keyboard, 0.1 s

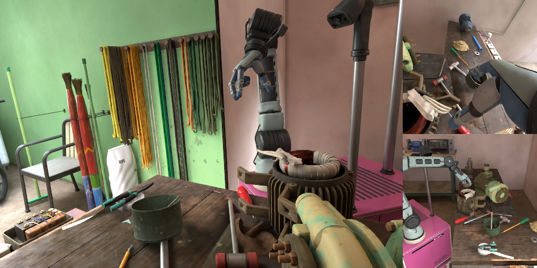R 133 66 688, 19 93 -31, -92 5 -40, 81, tips 13 -11 103, 20 89 104, 6 89 105, -8 34 55, -18 33 50. Camera 419, -2 24 97, 100 7 0

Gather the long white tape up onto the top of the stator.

> a1 r4 w3 q1
